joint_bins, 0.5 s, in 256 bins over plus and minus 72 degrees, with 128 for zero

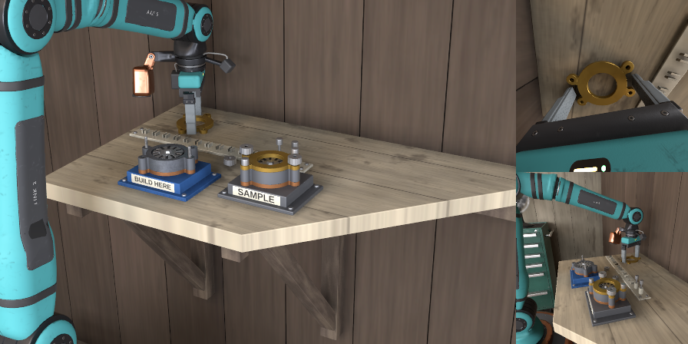R joints 3 2 108 0 70 -115, 661 -31 13, 0 0 -100, -93 -37 0, 102. Camera -925 -918 712, 83 38 -42, 41 -91 -2

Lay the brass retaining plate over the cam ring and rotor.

128 128 128 128 128 127 163
